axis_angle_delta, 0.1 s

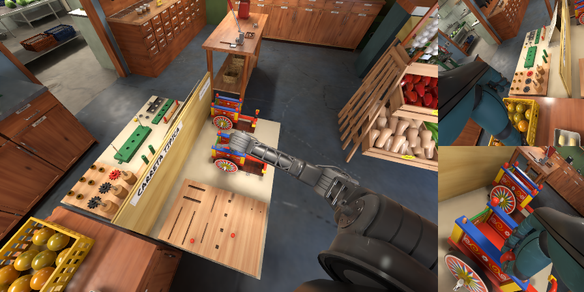R 485 -460 1097, 0 1 -100, 64 -77 -1, 10, tips 14 31 124, 25 55 126, 6 57 125, -11 43 56. L 420 401 1541, 0 0 -100, -88 47 0, 96, tips 15 12 123, 21 -106 124, 4 -106 125, -13 -107 122. Base. Head -48 55. Camera 209 -54 1805, 39 -43 -81, -74 -67 0

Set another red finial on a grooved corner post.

right position: -0.3 -5.8 0.2; rotation: 0.00 0.00 -1.00 6.5; gripper: 0.0; thumb: 0.3 1.7 -0.5; index: -0.3 -1.0 -0.4; middle: 0.0 -0.8 -0.3; ring: 0.0 0.0 0.0
left position: 0.0 0.0 0.0
base: 0.0 0.0 0.0
